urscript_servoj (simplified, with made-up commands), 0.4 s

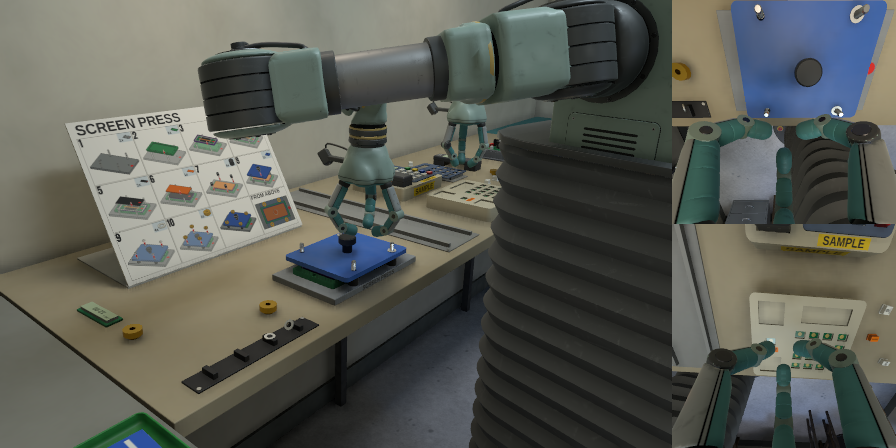R joints 93 37 -102 91 -116 95 -52, 541 -212 920, 0 0 -100, -24 -97 0, 25, tips 0 -20 147, 18 10 147, -18 10 146. L joints 77 62 -88 137 -136 106 -6, 338 261 901, 0 0 -100, 67 -74 0, 29, tips 0 23 133, 20 -11 133, -19 -11 133. Torso joints 376. Base. Camera -328 826 1229, 75 -57 -34, -60 -80 0
right: servoj([1.6178, 0.6507, -1.7830, 1.5856, -2.0327, 1.6510, -0.9019])
right: rq_move(210)
right: set_thumb([0.000, -0.020, 0.147])
right: set_index([0.018, 0.010, 0.147])
right: set_middle([-0.018, 0.010, 0.146])
left: servoj([1.3360, 1.0742, -1.5350, 2.3936, -2.3657, 1.8561, -0.1023])
left: rq_move(203)
left: set_thumb([0.000, 0.023, 0.133])
left: set_index([0.020, -0.011, 0.133])
left: set_middle([-0.019, -0.011, 0.133])
set_torso([0.376])
set_base([0.000, 0.000, 0.0000])

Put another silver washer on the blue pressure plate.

right: servoj([1.6174, 0.6493, -1.7833, 1.5828, -2.0324, 1.6511, -0.9034])
left: servoj([1.3105, 1.4460, -1.5394, 2.3616, -2.2845, 1.7198, -0.4331])
left: set_middle([-0.019, -0.011, 0.132])
set_base([0.000, 0.000, 0.0004])
